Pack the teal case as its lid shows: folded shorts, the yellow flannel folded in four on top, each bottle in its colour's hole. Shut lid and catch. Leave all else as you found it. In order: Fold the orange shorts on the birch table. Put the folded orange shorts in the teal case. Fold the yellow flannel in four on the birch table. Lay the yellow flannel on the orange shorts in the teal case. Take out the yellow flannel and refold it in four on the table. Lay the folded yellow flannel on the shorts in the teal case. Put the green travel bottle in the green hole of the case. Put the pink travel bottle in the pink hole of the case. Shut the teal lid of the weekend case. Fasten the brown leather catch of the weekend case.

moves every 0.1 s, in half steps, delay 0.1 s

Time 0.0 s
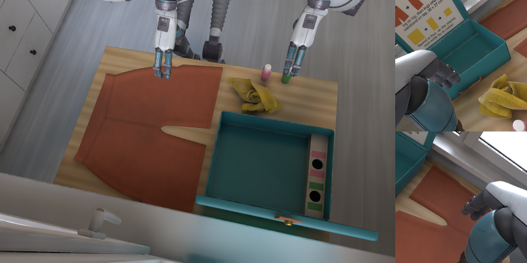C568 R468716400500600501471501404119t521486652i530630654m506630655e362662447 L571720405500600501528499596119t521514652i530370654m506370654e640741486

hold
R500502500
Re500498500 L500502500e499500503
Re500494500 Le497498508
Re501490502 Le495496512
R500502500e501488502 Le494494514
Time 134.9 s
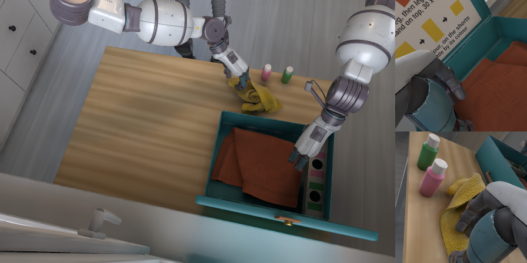C568 R525769411499600500572501431036t521530653i530586654m505586654e402663414 L572740324500600500552500585039t521472653i530412654m506412654e630665448

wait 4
R500502500m501501501
hold
hold
R500502500
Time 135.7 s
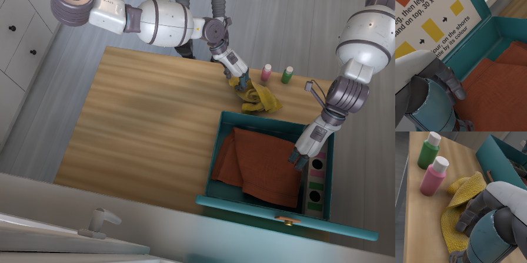C568 R525770411499600500572500431036t521530653i530586654m506586655e403664414 L572740324500600500552500585039t521472653i530412654m506412654e630665448

hold
R500504500
Rm499500500
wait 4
R500504500
hold
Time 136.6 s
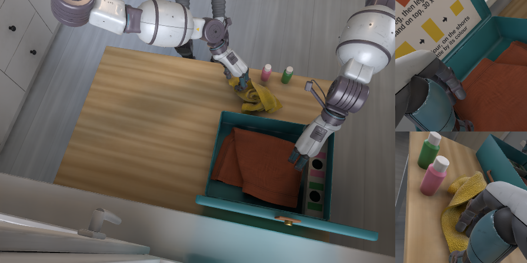C568 R525770411499600500572500431036t521530653i530586654m506586655e403664414 L572740324500600500552500585039t521472653i530412654m506412654e630665448

Rm500501500
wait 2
Rt500502500i500498500m500498500
Rt500505500i500496500m500496500
hold
Rt500505500i500496500m500496500
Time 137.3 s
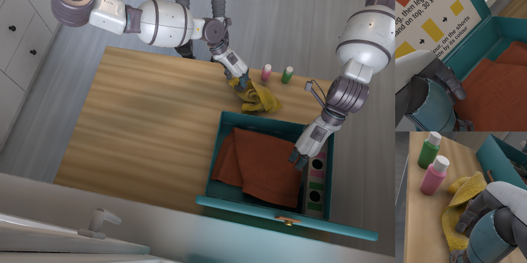C568 R525770411500600500572500431031t521533653i530583654m506584654e403664414 L572740324500600500552500585039t521472653i530412654m506412654e630665448

R498504501t500504500i500496500m500496500
Rt500504500i500495500
Rt500504500i500495500m500496501
Rt500504500i500495500m500496501
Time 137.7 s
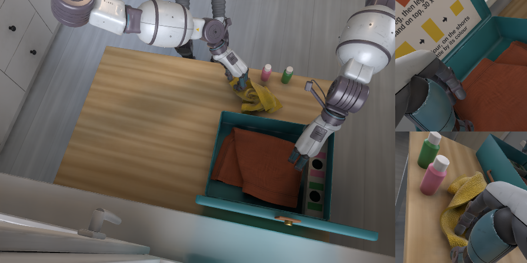C568 R525771411500600500572500431022t521537653i530579655m506580654e402665414 L572740324500600500552500585039t521472653i530412654m506412654e630665448

Rt500504500i500495500m500496501
Rt500504500i500495500m500495500
Rt500504500i500495500m500495500
Rt500504500i500494500m500495500
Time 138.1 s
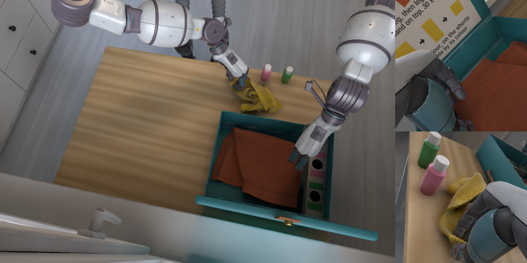C568 R525770411500600500572500431011t522542653i530573655m506574654e402664414 L572740324500600500552500585039t521472653i530412654m506412654e630665448

Rt500504500i500494500m500495500
Rt500505500i500494500m500495500
Ri500493499m500495500
Rt500507499i500492499m500495500
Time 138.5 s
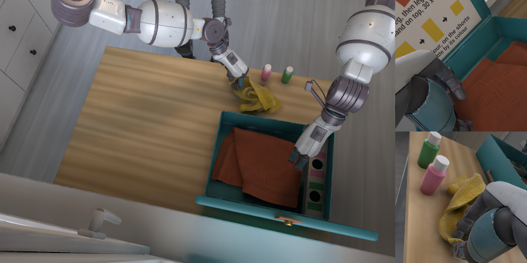C568 R525770411500600500572500431004t522544654i530568656m506569654e402664414 L572740324500600500552500585039t521472653i530412654m506412654e630665448

R500504500t500503499i500496499m500495500
Rt500507498i499495498m500499499
Rt501521493i499486495m501495497
R498504501t503534487i498478491m501491495
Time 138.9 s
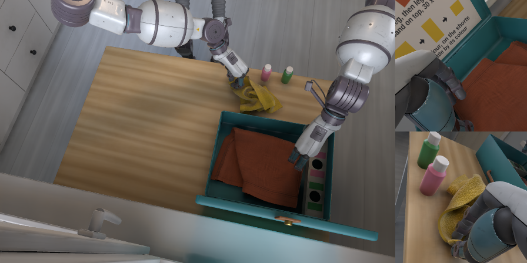C568 R525770411500600500572500431003t522543654i530566656m506566655e403664414 L572740324500600500552500585039t521472653i530412654m506412654e630665448

R498502501502500499500t504540483i498473488m501488495
hold
R501504502i495476488m501488494
Ri497475488
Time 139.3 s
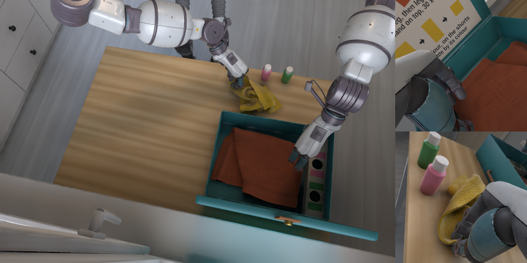C568 R525770411500600500572500431000t521546654i531565656m506566654e402664414 L572740324500600500552500585039t521472653i530412654m506412654e630665448

R500504500i498474488
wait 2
R497490499
R494478496500502500500
R487462493
R482452491500504500500e481458507
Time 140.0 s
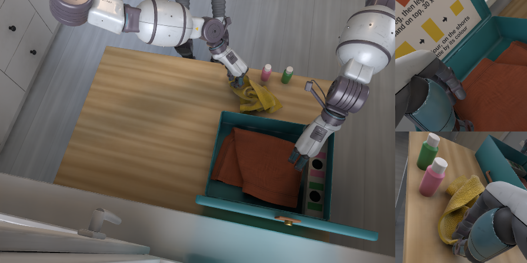C568 R524768411500600500572500431000t520547654i530565656m506566654e401663414 L572740324500600500552500585039t521472653i530412654m506412654e630665448

R478446489500508500500e480450508
R474448489500510500500
R470450486500510500500
R467450483500510500500
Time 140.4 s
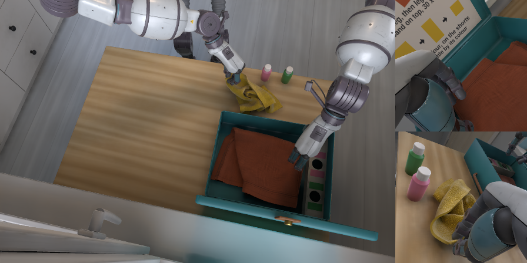C568 R520759409500600500569500427000t520547654i530565656m506566654e396655416 L572740324500600500552500585039t521472653i530412654m506412654e630666448

R464456482501512502500
R462458483501512502500e471462517
R460462483500510500500e464466521
R458462479500510500500e462466522
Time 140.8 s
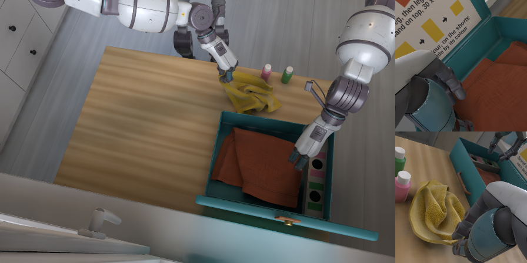C568 R513749405500600500563500422000t520547654i530565656m506566654e389648419 L572740324500600500552500585039t521472653i530412654m506412654e630666448

R454468481500510500500e461472525
R454470481501510502500
R460478484501508502500
R472480485500506500500
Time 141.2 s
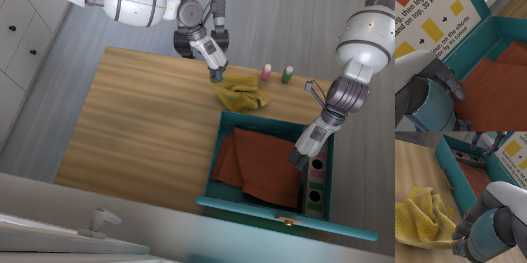C568 R505743402500600500558500418000t520547654i530565656m506566654e381643424 L572740324500600500552500585039t521472653i530412654m506412654e630666448

R486492494
hold
hold
hold
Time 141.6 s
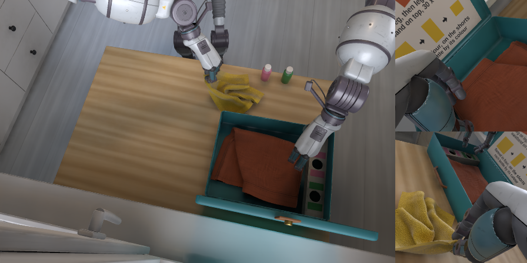C568 R500740399500600500555500417000t520547654i530565656m506566654e377641427 L572740324500600500552500585039t521472653i530412654m506412654e630666448

hold
hold
R494490496501504502500 L500496504498502501500
R485476492501506502500 L503490510498506501500
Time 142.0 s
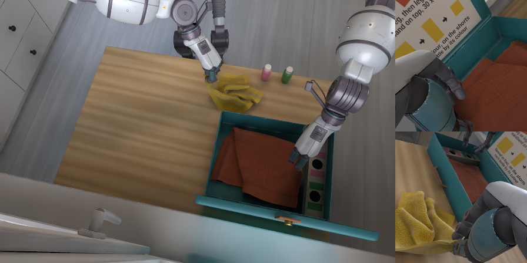C568 R500740399500600500555500417000t520547654i530565656m506566654e377641427 L572740324500600500553500585039t521472653i530412654m506412654e630666448

R476458488500508500500e479470520 L506482515498508501500
R469448487500510500500e473464525 L506478521496510502500
R465440484500512500500e470462529 L504474525497512504500
R467442483500514500500e472464528 L503476528497514504500
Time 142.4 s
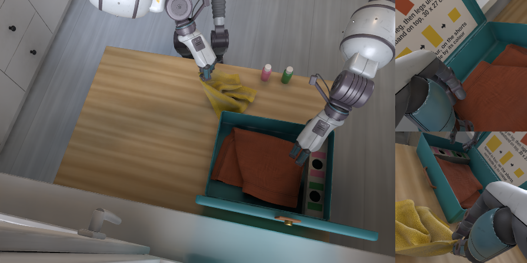C568 R495731397500600500550500413000t520547654i530565656m507566654e374636430 L572736327499600498558502582039t521472653i530412654m506412654e632665451

R468442481500512500500e474466529 L503476528497512504500
R468442481501512502500e474464529 L503476528497512504500
R468442481501512502500e481464528 L504476529499512503500
R467442479500514500500e481468528 L500474531499512503500
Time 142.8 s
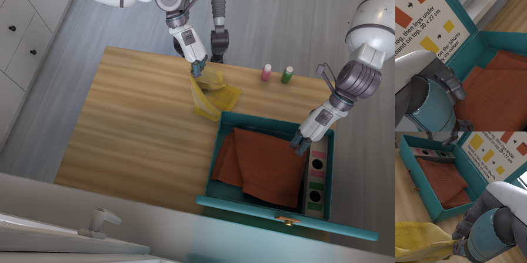C568 R488719393500600500542500409000t520547654i530565656m507566654e368629436 L573731333496600496565506576039t521472653i530412654m506412654e637665456

R467442479500514500500e481470528 L501476533497512504500
R468442476501512502500e484470526 L501476533497514504500
R469442475501512502500e483476524 L499476534497514504500
R469444475500512500500e484474526 L499474537496516505500
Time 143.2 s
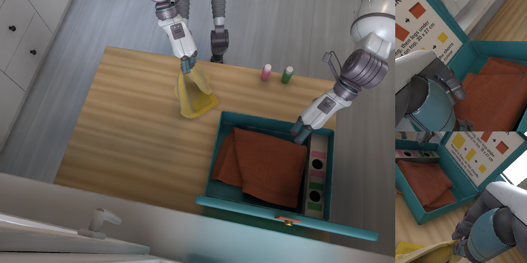C568 R482709389500600500534500406000t520547654i530565656m507566654e364623442 L573727339494600494570508571039t521472653i530412654m506412654e641665462

R469444475500510500500 L495476539496516506500
R468444474498510501500 L491474543496518509500
R470444473499510503500 L484474547496520509500
R469446471501510502500 L480474549496520509500
